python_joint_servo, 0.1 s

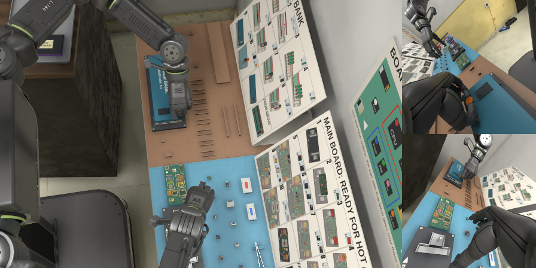R joints 94 49 -113 114 83 -34 1, 463 -94 932, 0 1 -100, 42 91 1, 81, tips 13 -10 103, 18 89 104, 3 90 105, -10 90 102, -24 88 86. L joints 86 58 -111 98 123 -48 -72, 457 205 883, -1 0 -100, 3 100 0, 5, tips 15 -26 90, 16 -50 91, 5 -36 57, -9 -35 51, -18 -34 46. Torso joints 745. Base. Camera 417 -417 2140, 7 39 -92, 99 -16 1
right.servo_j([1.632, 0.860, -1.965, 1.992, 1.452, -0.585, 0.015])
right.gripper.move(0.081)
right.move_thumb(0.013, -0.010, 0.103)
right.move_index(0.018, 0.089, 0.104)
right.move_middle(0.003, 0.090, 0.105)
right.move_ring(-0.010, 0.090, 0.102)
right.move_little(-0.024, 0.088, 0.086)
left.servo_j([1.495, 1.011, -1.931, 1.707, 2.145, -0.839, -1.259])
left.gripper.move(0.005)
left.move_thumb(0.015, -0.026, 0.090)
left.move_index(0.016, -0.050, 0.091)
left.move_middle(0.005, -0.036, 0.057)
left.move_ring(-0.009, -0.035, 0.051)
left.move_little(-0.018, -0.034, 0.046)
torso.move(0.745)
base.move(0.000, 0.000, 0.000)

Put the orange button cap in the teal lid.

right.servo_j([1.632, 0.859, -1.964, 1.991, 1.454, -0.585, 0.013])
right.move_ring(-0.011, 0.090, 0.102)
left.servo_j([1.492, 1.008, -1.931, 1.702, 2.147, -0.839, -1.262])
left.move_thumb(0.015, -0.025, 0.090)
left.move_index(0.016, -0.051, 0.091)
